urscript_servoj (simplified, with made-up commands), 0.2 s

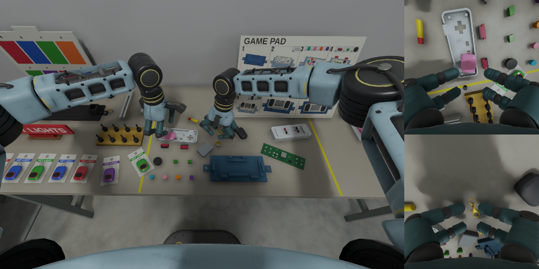R joints 92 17 -117 75 110 -67 169, 486 -56 779, -15 8 -99, -45 -90 0, 18, tips 19 -17 109, 19 17 109, -19 16 109, -19 -16 109. L joints 84 38 -93 97 88 -84 45, 471 132 840, -5 -3 -100, -97 24 5, 35, tips 19 25 110, 19 -26 110, -19 -26 110, -19 26 110. Torso joints 634. Base. Head 0 56. Camera 125 1 1322, 56 0 -83, 0 -100 0
right: servoj([1.6068, 0.2883, -2.0352, 1.3156, 1.9128, -1.1683, 2.9433])
right: rq_move(215)
right: set_thumb([0.019, -0.017, 0.109])
right: set_index([0.019, 0.017, 0.109])
right: set_middle([-0.019, 0.016, 0.109])
right: set_ring([-0.019, -0.016, 0.109])
left: servoj([1.4615, 0.6646, -1.6191, 1.6935, 1.5287, -1.4696, 0.7861])
left: rq_move(175)
left: set_thumb([0.019, 0.025, 0.110])
left: set_index([0.019, -0.026, 0.110])
left: set_middle([-0.019, -0.026, 0.110])
left: set_ring([-0.019, 0.026, 0.110])
set_torso([0.634])
set_base([0.000, 0.000, 0.0000])
set_head([0.0006, 0.9786])

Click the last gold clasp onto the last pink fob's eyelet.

right: servoj([1.6057, 0.2877, -2.0354, 1.3143, 1.9128, -1.1678, 2.9426])
right: rq_move(214)
right: set_index([0.019, 0.016, 0.109])
right: set_ring([-0.019, -0.017, 0.109])
left: servoj([1.4237, 0.5983, -1.6079, 1.5401, 1.6537, -1.4676, 0.7100])
left: rq_move(203)
left: set_thumb([0.019, 0.022, 0.108])
left: set_index([0.019, -0.019, 0.107])
left: set_middle([-0.019, -0.019, 0.107])
left: set_ring([-0.019, 0.019, 0.107])
set_base([0.000, 0.000, 0.0001])
set_head([-0.0010, 0.9774])
